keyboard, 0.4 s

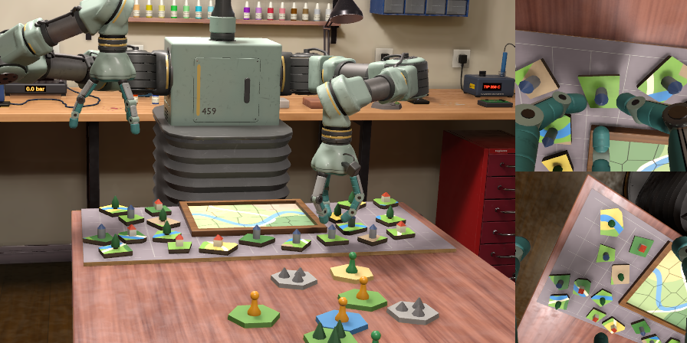R -295 328 1794, 0 100 0, 98 0 21, 142, tips 0 -82 147, 71 41 147, -71 41 147. L 168 481 1673, 0 100 0, -67 0 -74, 34, tips 0 26 147, 21 -13 147, -22 -13 146. Base. Camera 1299, 1 23 97, 100 -3 0

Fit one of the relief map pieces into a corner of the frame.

L> d1 f25 s3 x10 thumb 0 -6 -1 index -5 3 -1 middle 5 3 -2
